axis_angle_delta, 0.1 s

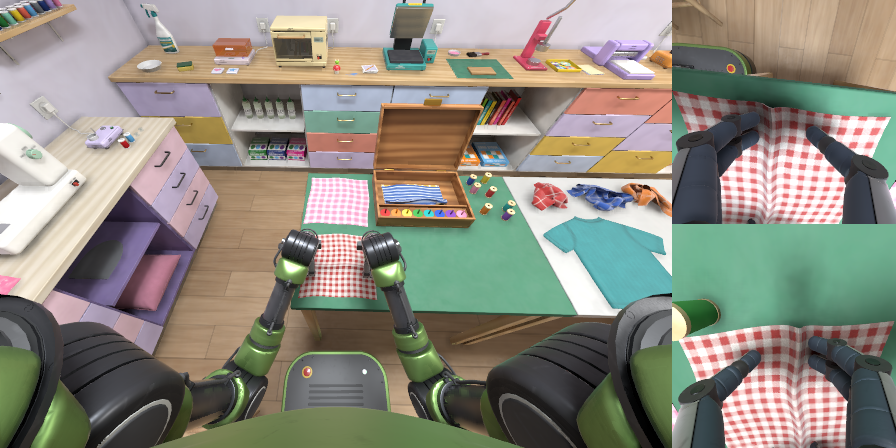R 440 -108 817, 0 0 -100, -100 3 0, 51, tips 0 -34 146, 12 34 146, -12 34 146. L 447 86 817, 0 0 -100, 100 -1 0, 51, tips 0 33 146, 12 -34 146, -12 -35 146. Base. Head 0 55. Camera 103 0 1533, 57 0 -82, 0 -100 0

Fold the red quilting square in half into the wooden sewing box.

right position: 0.0 0.0 -0.2; gripper: 4.3; thumb: 0.0 0.5 0.0; index: 0.0 -0.4 0.1; middle: 0.0 -0.5 0.1
left position: 0.0 0.0 -0.1; rotation: 0.11 -0.99 0.02 0.2; gripper: 4.2; thumb: 0.0 -0.5 0.0; index: 0.0 0.5 0.0; middle: 0.0 0.5 0.0
base: 0.0 0.0 0.0
head: 0.0 -0.1
